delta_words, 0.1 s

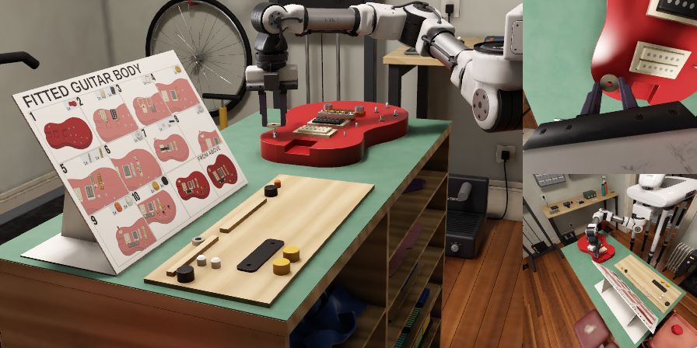R 10 375 1456, 0 100 0, 100 0 -6, 30. Base. Camera 1335, -2 32 95, 100 5 0

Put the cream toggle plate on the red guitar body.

R right 1 down 6 near 1 close 10 B500500500
